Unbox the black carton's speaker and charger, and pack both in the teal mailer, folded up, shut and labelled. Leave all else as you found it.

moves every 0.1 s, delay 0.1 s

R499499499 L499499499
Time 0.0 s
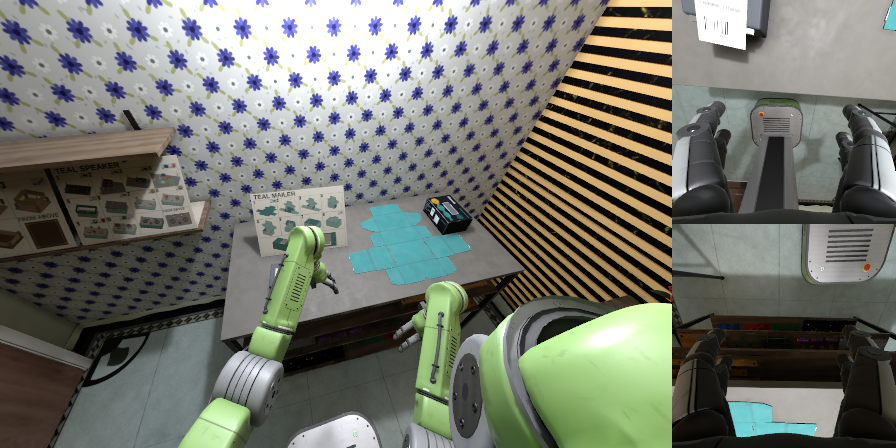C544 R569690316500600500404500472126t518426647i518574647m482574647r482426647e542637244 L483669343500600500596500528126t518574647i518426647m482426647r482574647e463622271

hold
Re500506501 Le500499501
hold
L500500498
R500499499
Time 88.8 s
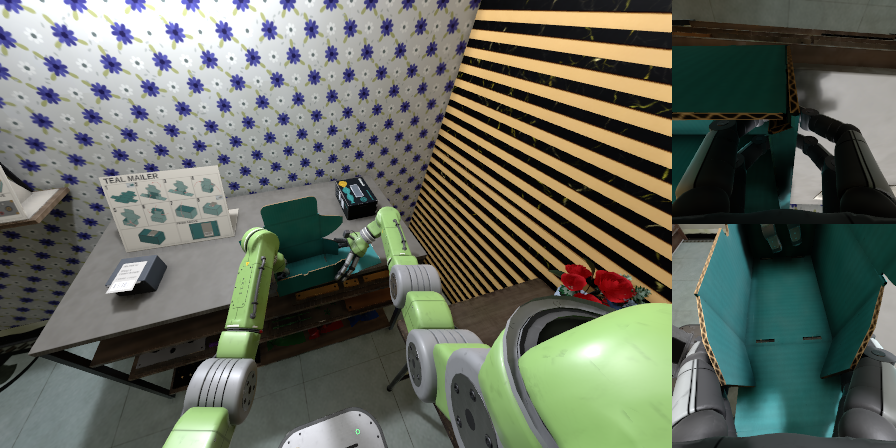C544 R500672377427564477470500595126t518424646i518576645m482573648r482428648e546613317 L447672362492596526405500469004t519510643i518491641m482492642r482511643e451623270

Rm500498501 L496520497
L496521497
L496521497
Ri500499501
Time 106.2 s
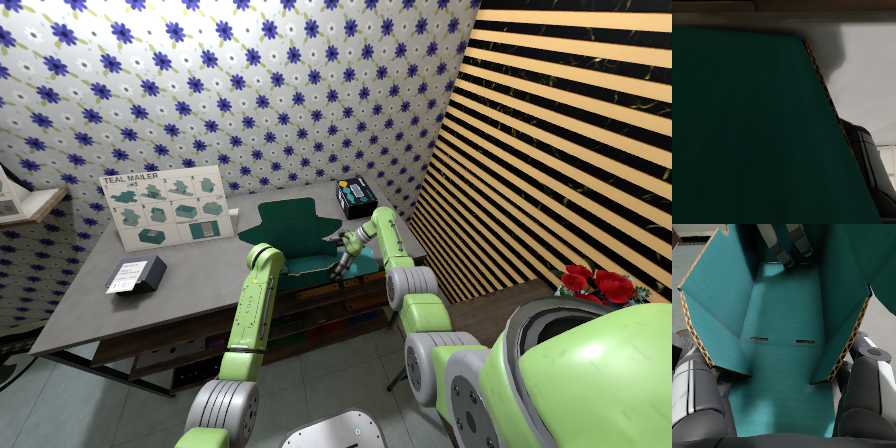C544 R496672377426564479472500596125t517427647i518568648m482564649r482434649e544614315 L442672369479584549404491474035t519525647i518475646m482475646r482525647e452629262

R498501499500502500500t501501501i500499500m500501500r500499500
R497500498500504500500t500501500i500499500m500497500r500503500 L500510499
R496500496500505499500t499500500i500500499m500497501r500502501
R495500496500506499500t499500500i500501500m500500501
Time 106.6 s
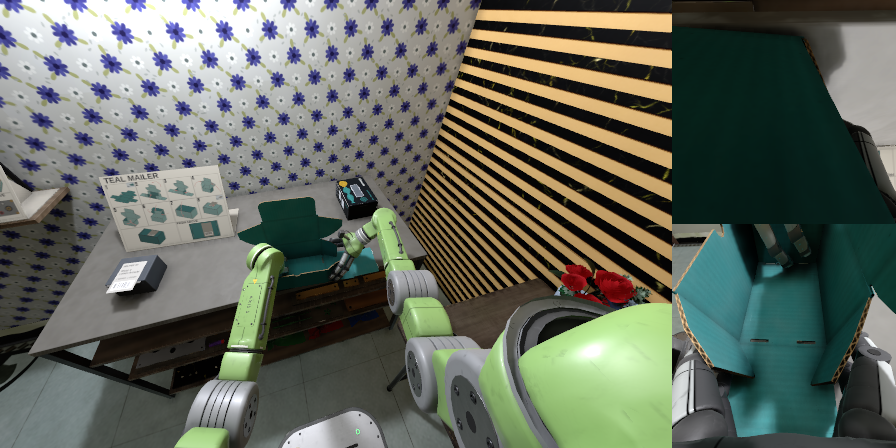C544 R496672377426564481475500597126t518425646i518569648m482566649r482433649e544615314 L442672369479584549404492474035t519525647i518474646m482475646r482525647e452630262

R494500496500505500500t500499500i500501500m500502500r500498500 Li500480503
R492500497t501499501i500501501m500503500r500497500
R492500498t502505502i500498501m500505498r500495498
R492500499500501500500t501510503i500490503m500499500r500502500
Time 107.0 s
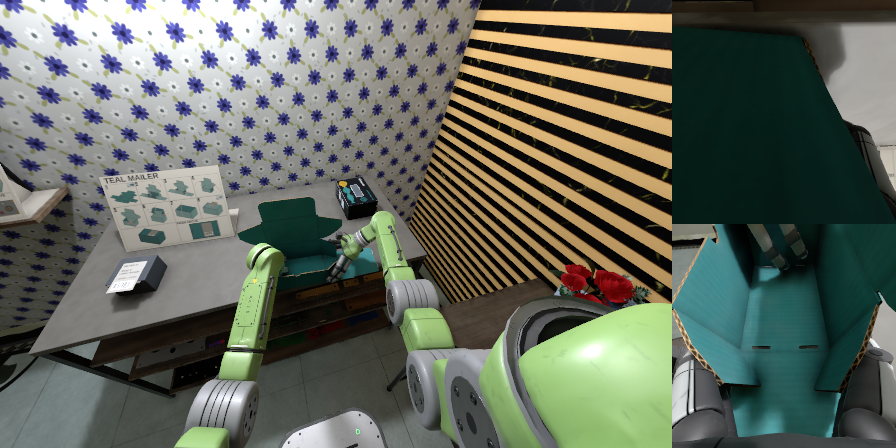C544 R493672375425564485480500598126t517421645i518574646m482567649r482431649e544618309 L442672370479584549404492474035t519525647i518474646m482475646r482525647e452629263

R493500499t501515504i500484504m500491502r500510502
Rt501513504i500481505m500487503r500513503 L500510498i500479504
R497499499i500482505r500511503
R498499499i500484504
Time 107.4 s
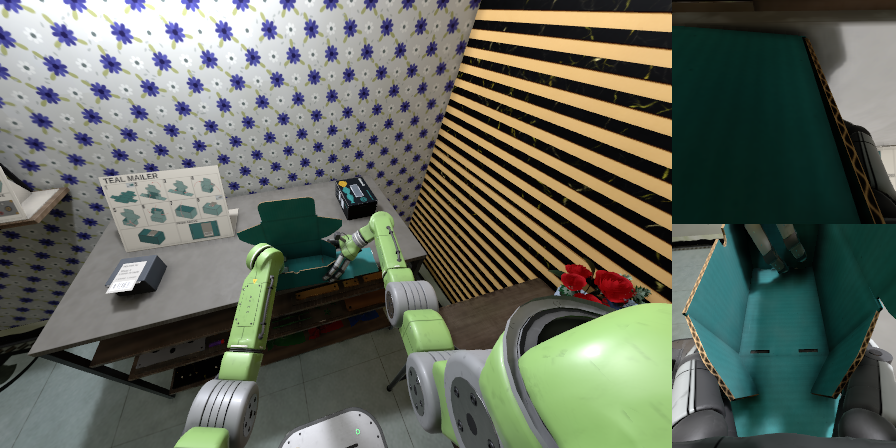C544 R492672375425564486481500598126t518428647i518571647m482566649r482434649e543618308 L442672369479584549404492474036t519525647i518474646m482475646r482525647e452629262

R498498500 L498509499500500500500i500480503
L496505500502503498500i500481503
R499499500 L495501501503504496500
L495497502504505496500i500485502
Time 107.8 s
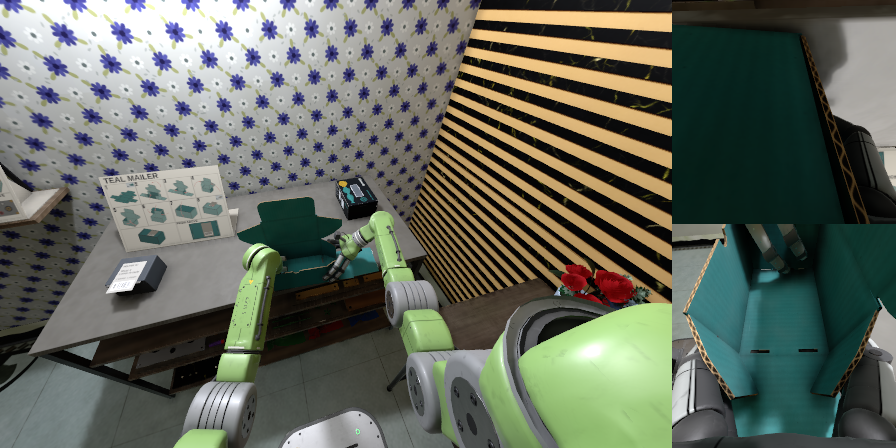C544 R492671375425564485481500598126t518428647i518571647m482565649r482434649e543618308 L442672370483584551403495476042t519525647i518467648m482475646r482525647e451630261

L494494502505504496500t500499500i500504499r500499500
L495492502506503495500i500500497m500501500
R501498499t499510503i501484504m501492502r501509502 L496493501507501495500t500494500i500494497m500501500r500494500
L497495501506500496500i500495498m500501500
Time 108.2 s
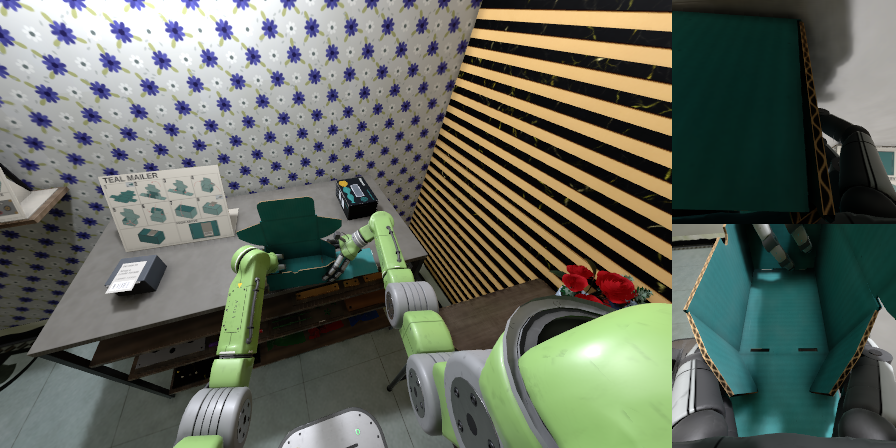C544 R492671374425565486481500598126t519428647i518571647m482565649r482435650e543618307 L441669371491581557402503480047t519524647i518462648m482474647r482524647e450630259

L498497500504500497500t500494500i500503499m500501500r500494500
Rt499509502i501484504m501491502r501509502 L498497500503500498500t500494500i500504500r500494500
Ri501484504m501491502r501509502 Lt500494500i500505500m500501500r500494500
Ri502484504m501491502r501509502 L500500499500500499500t500494500i500505500r500494500
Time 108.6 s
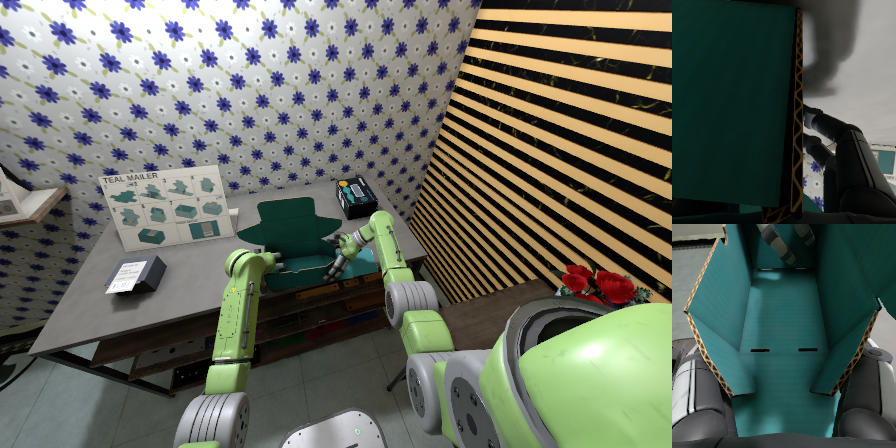C544 R492671375425565486481500598126t518428647i518571647m482565649r482435650e543618307 L440668371494579562402507480041t519517647i518460647m482473647r482517647e449631257

Ri502484504m501491502r501509502 L500500498500500498500t500494500i500505500r500494500
Ri502484504m501492502r501508502 L499499499t500494500i500505500r500494500
Ri502485504m502492502r502508502 Lt500500499i500505500r500494500
Rt499508503i502485504m502493502r502507502 L499499499500500499500i500505500r500494500
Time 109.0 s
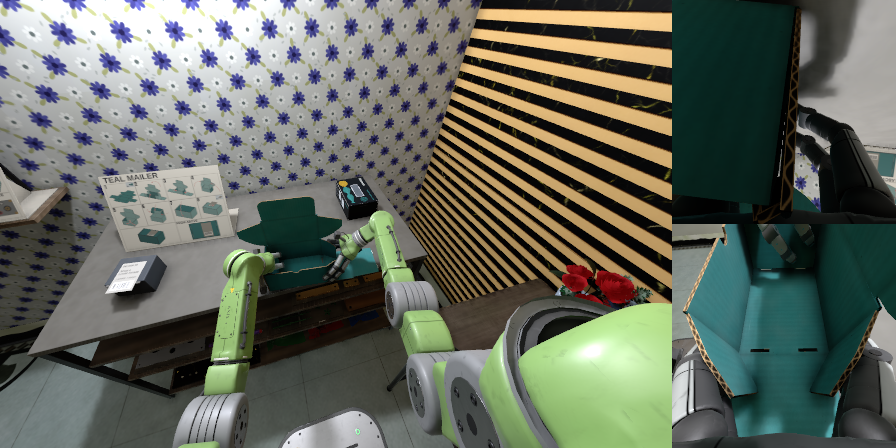C544 R492671375425565486481500598126t518428647i518571647m482565649r482435650e543618307 L440668371495579562402509481030t519511647i518465647m482472647r482510647e449631256

Ri502486504m502493502r502507502 L500500499500500500500t500501499i500505499r500494499
Ri502486504m502493502r502507502 L501501499499500505500i500505500r500499499
Ri502484504m502492501r502509501 L502501499499500508500t500501500i500505500
Ri502483505m502491502r502509502 L502501499499500509500t500498499i500504499m500505498r500493497
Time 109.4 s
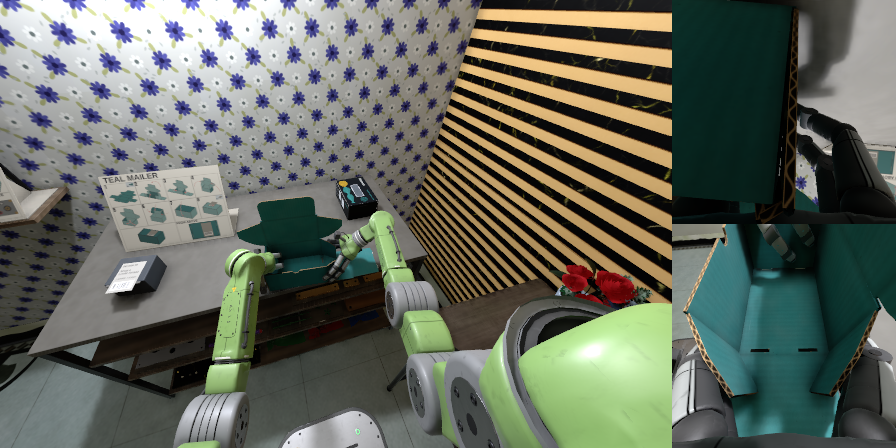C544 R492671375425565486481500598126t517428647i518571647m482565650r482434650e543618307 L440668371492579561402505481027t519512646i518470647m482473647r482509648e449631257

Rt499509502i502483504m502491502r502509502 L502501499499500508500t500494498i500508498m500510497r500487495
Ri502483504m502491502r502509502 Lt500491497i500512497m500514496r500482493
Ri502484504m502492502r502509502 Lt500493497m500511497
Ri502484504m502492502r502510502
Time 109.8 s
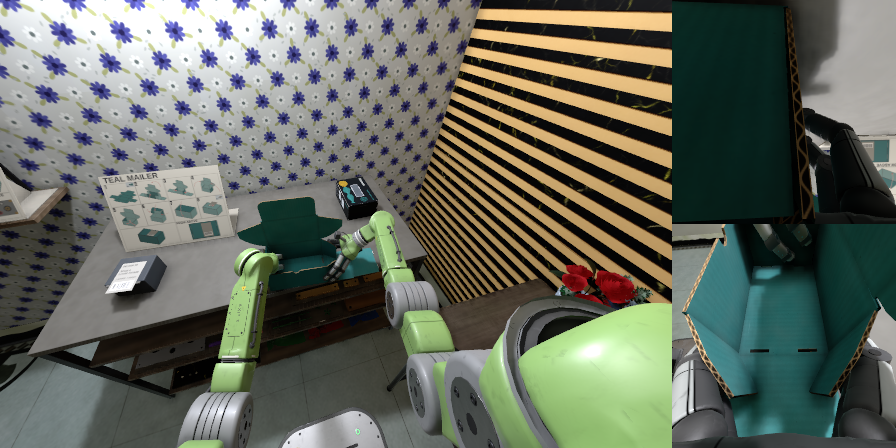C544 R493671375425565486481500598126t517427646i518570647m482564649r482434649e543618307 L440669371485579560402496480013t519507645i518478645m482482645r482506647e451631257

Ri502485504m502493502r502509502 Lm500504498r500486493
Rt500508503i502486504m502494502r502508502 L502499499500501500500t500498499m500503499
Rt500507502i502488503m502495501r502506502 L502501499i500502499m500504499r500486493
Ri502488504m502496501r502506502 L502503500t500498499r500485493
Rt500508503i502486504m502494501r502508502 L502506499
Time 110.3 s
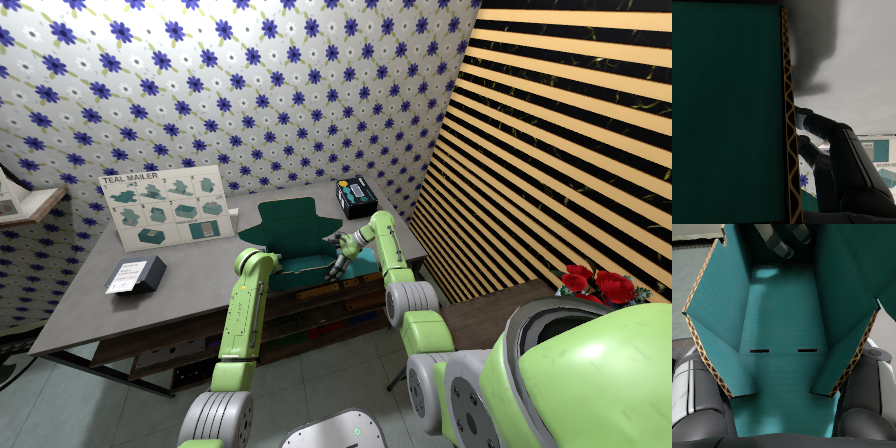C544 R493671375425565486481500598126t517427646i518570647m482565650r482434649e544618307 L440669371485579560402496480007t519506644i518482644m482484644r482505646e451631258

Ri502486504m502494501r502509502 L502509499
Ri502485504m502493502r502508502 L502512499r500486493
Rt500509503i502484504m502492502r502509502 L502514499
Ri502483504m502491502r502510502 L501517499t500497499m500506498
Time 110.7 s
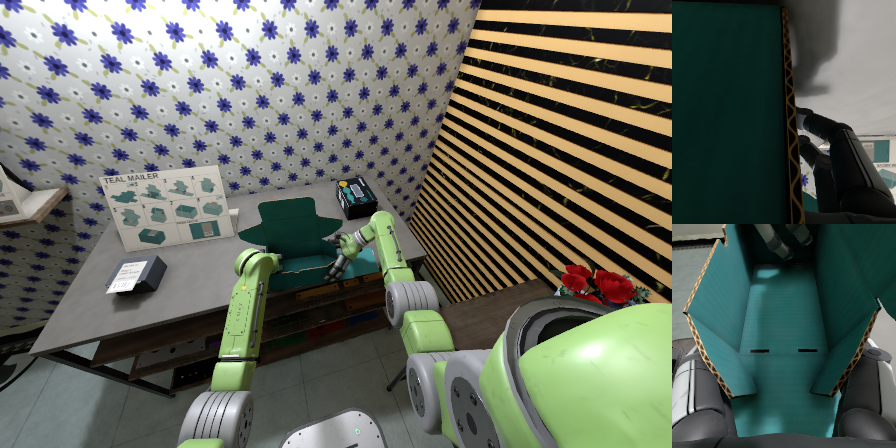C544 R493671375425565486481500598126t517427647i518571647m482565649r482434649e543618308 L440669372485579560402496480007t518505643i518483643m482484644r482504646e450632258

Ri502483504m502491502r502510502 L501519499
Ri502483504m502491502r502510502 L502522499
Ri502483504m502491502r502509502 L502524499t500498499
Ri502483504m502491502r502509502 L501525498
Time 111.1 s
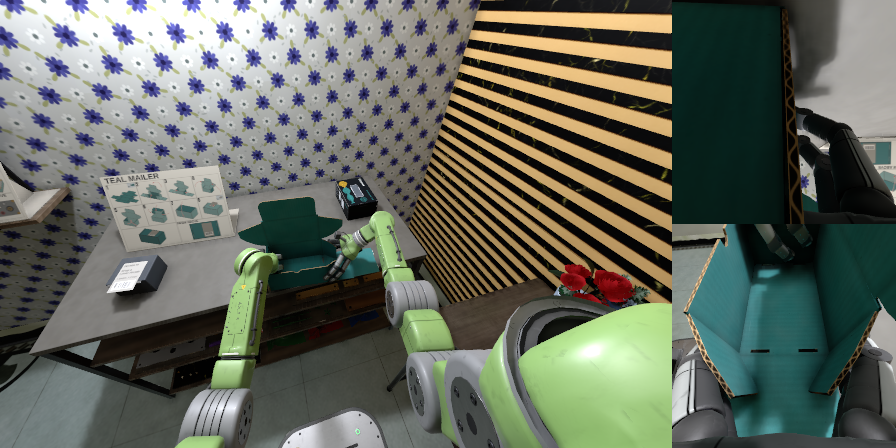C544 R493671376425565486482500598126t517428647i518571647m482565649r482435649e543618309 L439670373486579559402497481007t518505644i518483643m482484644r482504646e450631260

Ri502483504m502491502r502509502 L501525498
Ri502483504m502491502r502509502 L501526499
Ri502483504m502491502r502509502
Ri502483504m502491502r502509502
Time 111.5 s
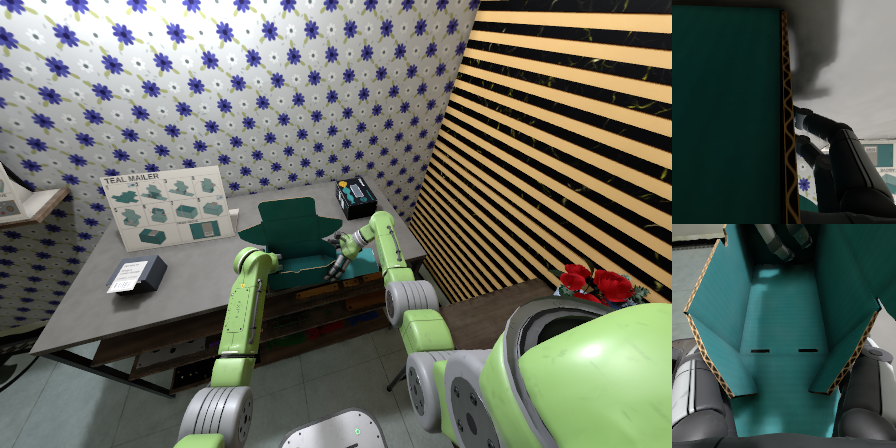C544 R493671376425565486482500598126t517428647i518571647m482565649r482435649e543618309 L439670373487580558402497482007t518505643i518483643m482484644r482504646e450631261

Ri502483504m502491502r502510502 L502526499
Ri503483504m502491502r502510502
Ri503483504m502491502r502510502
Ri503483504m502491502r502509502 L501527499
Ri503483504m502491502r502509502
Rt500508502i503483504m502491502r502509502
Ri503483504m502491502r502509502
Ri503483504m502491502r502509502
Ri503484504m502492502r502508502
Rt500507502i503485504m502493502r502507502
Rt500506502i502487504m502495501r502506502 Lt500492495i500511496m500514494r500478487
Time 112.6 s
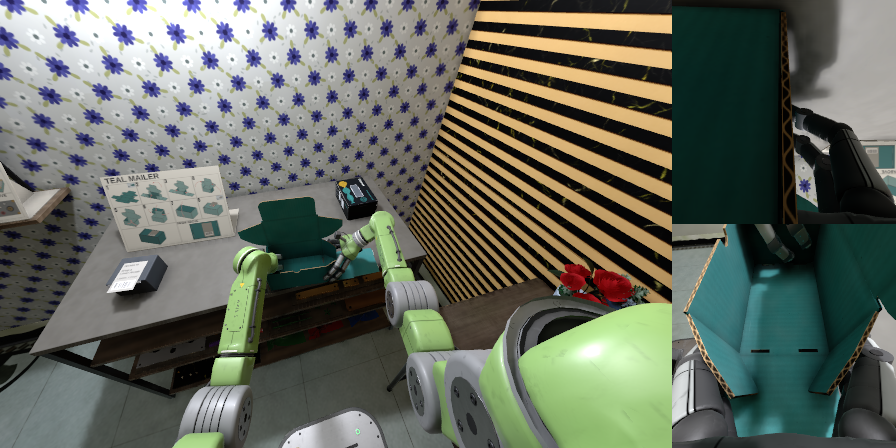C544 R493671376425565486482500598126t517428647i518571647m482565649r482435649e543618309 L439670373487581558402498482007t518505643i518483643m482484644r482504646e450631261

Ri502487504m502496501r502505502 Lt500483490i500523489m500527487r500467477
Ri502487504m502496501r502505502 Lt500481488i500527486m500530483r500464473
Ri502486504m502494502r502507502 L502527498i500526487m500530484
Rt500507502i502483504m502492502r502509502
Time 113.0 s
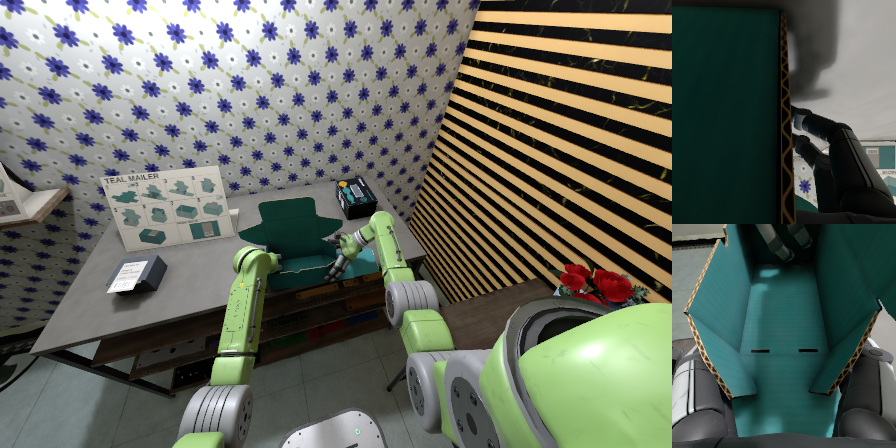C544 R493671376425565486482500598126t517428647i518571647m482565649r482434650e543618309 L439670373488581558402498482003t518504643i518484643m482485643r482504645e450631262

Rt500508502i503480505m502490502r502510502 Lm500529484r500464474
Ri503481505m502490502r502510502 L502528498
Ri503482504m502491502r502510502
Ri503483504m502492502r502509502
Rt500507502i503484504m502493502r502508502
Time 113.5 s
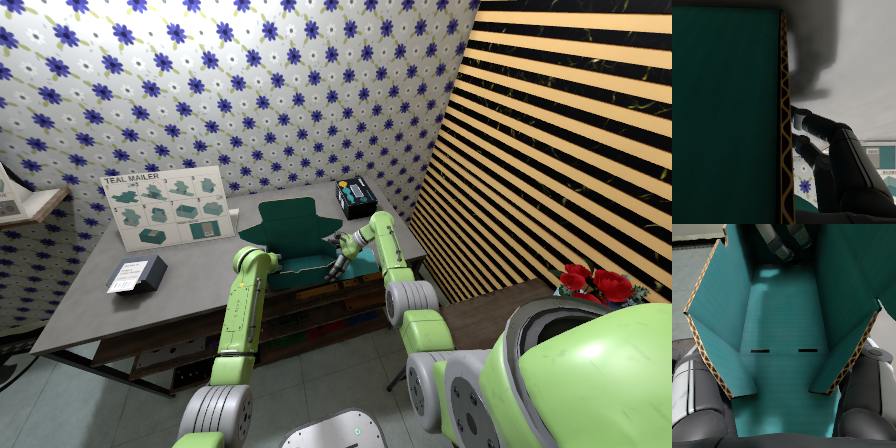C544 R493671376425565486482500598126t517428646i518571647m482565649r482434649e543618309 L439670373488581558402498482003t518504642i518485643m482485643r482504645e450631262

Rt500506502i502486504m502495501r502507501
Ri502488504m502496501r502505501
Rt500505502i502488503m502497501r502505501
Ri501489504m502497501r502504502
Ri501489504m502497501r502504502
Ri501487504m502495502r502506502
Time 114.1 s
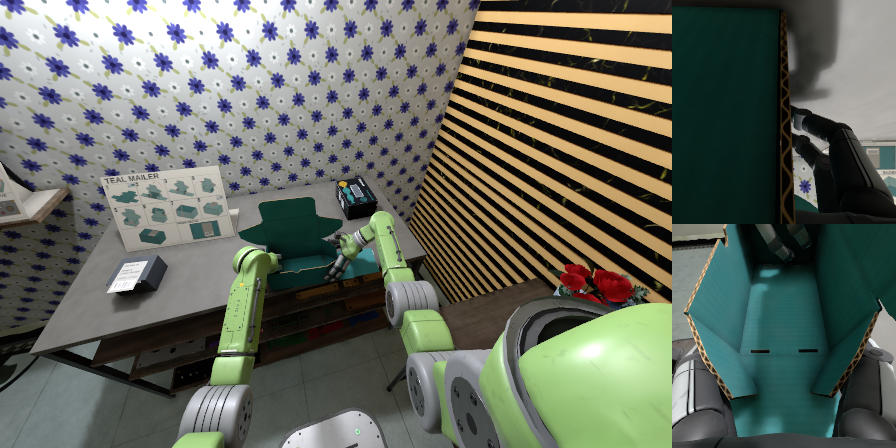C544 R493671376425565486482500598126t517428647i518571647m482566649r482434649e543618309 L439670373488581558402498482003t518504642i518485643m482485643r482504645e450631262

Rt500508502i502481504m502491502r502510502
Ri502480504m503489502r503511502
Ri502482504m503489502r503511502
Ri502483504m503490502r503511502
Ri502484504m503492502r503509502
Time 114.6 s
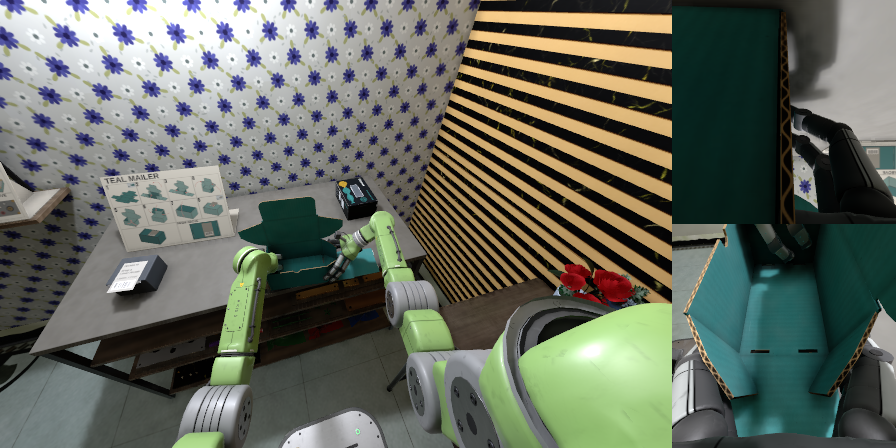C544 R493671376425565486482500598126t517428646i518570647m482565649r482434649e543618309 L440670373488581558402498482003t518504642i518485643m482485643r482504645e450631262

Rt500507502i502486504m502493502r502508502
Rt501505502i501488504m502495501r502505501 L502526498t500487492i500519491m500523489r500470480
Ri501489503m502496501r502504501 L502522498t500491496i500512496m500516494r500476486
R497500501i501489503m502497501r502504501 L502519497t500494498i500507498m500512496r500480490
Ri501489503m502496501r502505501 L502515497503499502500t500496498i500504499m500508497r500483491
Ri501488504m502495501r502506502 L502512497502499502500t500498499i500502500m500506498r500485493
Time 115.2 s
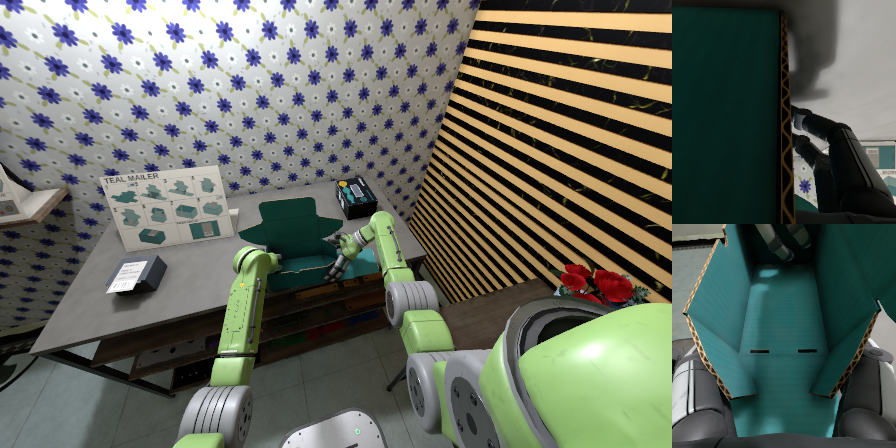C544 R493671375425565486482500598126t517427646i518570647m482566649r482434649e543618309 L440670373488581558402498482005t518504643i518484643m482484644r482504646e450631261

Rt500507502i501486504m502494501r502507502 L502508497t500499499i500501500m500505499r500487494
Ri501486504m502495501r502508502 L502505497i500499500m500504499r500488494
Ri501486504m503494502r503509503 L502501497502500501500t500499500i500499500m500503499r500489495
Ri501487504m503494502r503509503 L503499497t500499500i500499500m500503499
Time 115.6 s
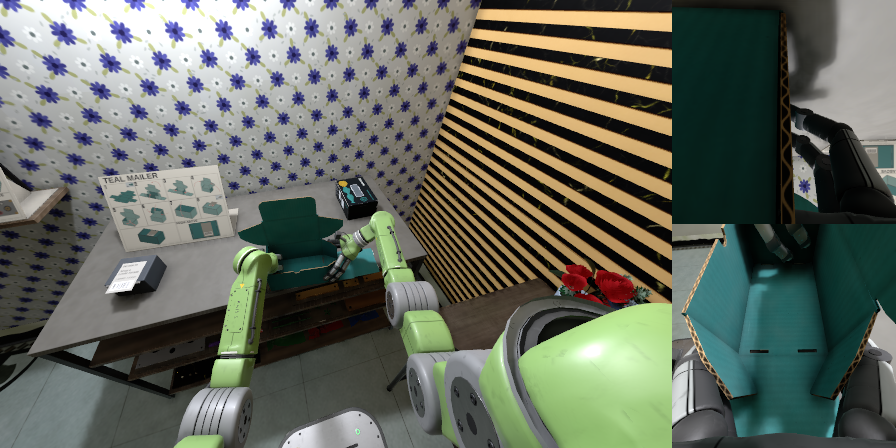C544 R493671375425564486481500598126t517427646i518570647m482565649r482433649e543618307 L440670371487581557402497482007t518505644i518482644m482484644r482504646e450631259

Ri501488503m503495501r503508502 Lt501500500i500499500m500502499r500489495
Rt500508503i502486504m503493502r503510502 Lr500489495
Rt500509503i502483504m503492502r503512502 L502500498t500500499i500498500m500501499
Ri502485504m503492502r503511503 Lr500490495
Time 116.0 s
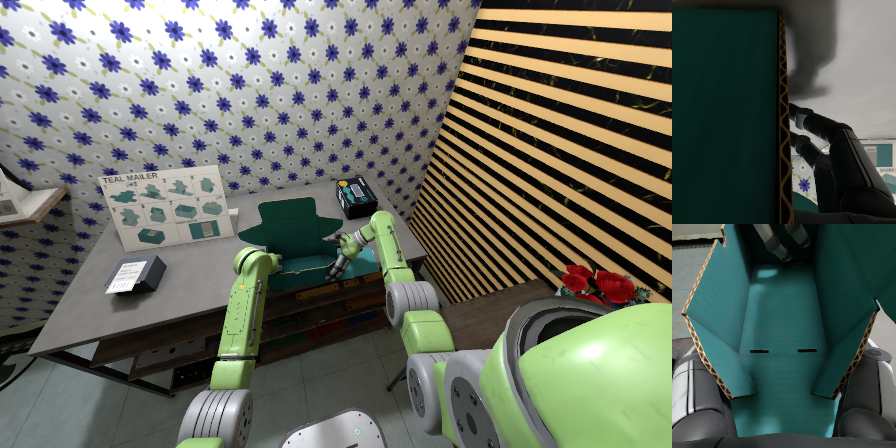C544 R493671375425565486481499598126t517427646i518570647m482565649r482433649e544618307 L440670371486581558402497482009t519506644i518481644m482483644r482505646e450631258

Ri502485504m503492502r503511503
Ri502485504m503492502r503511503
Ri502484504m503492502r503512503 Lt500500501m500502500
Ri502483504m503491502r503512503
Ri502483504m503491502r503512503 Lt500501501m500501500r500492496
Ri502484504m503491502r503512503 L503501499t500506501i500499501m500499500r500501498
Ri502484504m503491502r503512503 Lt500513502i500499502m500496502r500512500
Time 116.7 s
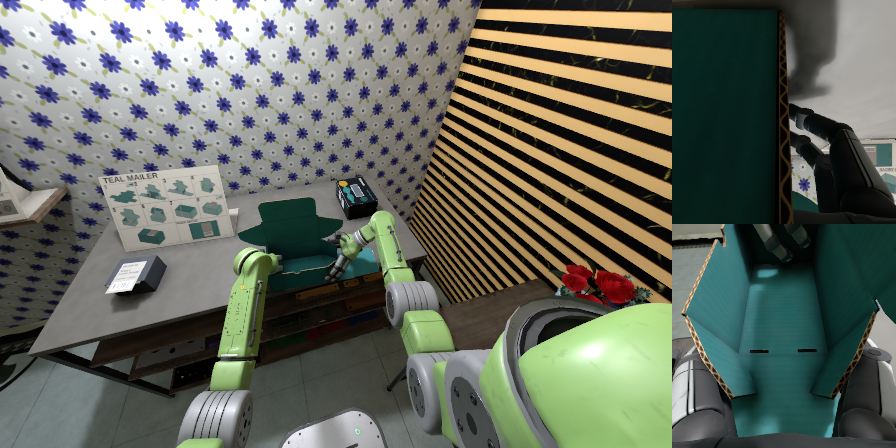C544 R493671375425565486481499598126t517427646i518569647m482564649r482434649e544618307 L440670371486580558402497482011t518507644i518480644m482483645r482505646e450631258

Ri502484504m503491502r503512503 L504501499t500514502i500498502m500496502r500516500
Ri502484504m503491502r503512503 L503500500t500506502i500503502m500501502r500511501
Ri502484504m503491502r503512503 L502500499502499501500i500505501r500505501
Ri502484504m503491502r503512503 L501497499504499501500t500498500i500506500r500499500
